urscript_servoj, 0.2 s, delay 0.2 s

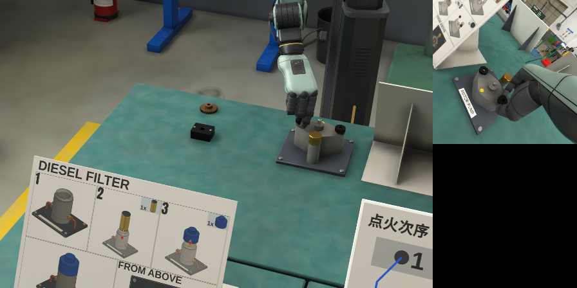R joints -82 -14 134 11 -84 -17, 72 368 94, 0 0 -100, -20 98 0, 14, tips 21 34 149, 20 80 150, 8 53 84, -13 50 75. Torso joints 727. Base. Camera 312 1957 1099, -1 -82 -57, -100 0 2
servoj([-1.4342, -0.2475, 2.3365, 0.1981, -1.4676, -0.2914])
rq_move(224)
set_thumb([0.021, 0.034, 0.149])
set_index([0.020, 0.080, 0.150])
set_middle([0.008, 0.053, 0.084])
set_ring([-0.013, 0.050, 0.075])
set_torso([0.727])
set_base([0.000, 0.000, 0.0000])

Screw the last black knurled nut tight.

servoj([-1.4357, -0.2469, 2.3369, 0.1962, -1.4689, -0.2896])
rq_move(239)
set_thumb([0.001, 0.040, 0.149])
set_index([0.039, 0.075, 0.150])
set_base([0.000, 0.000, -0.0003])
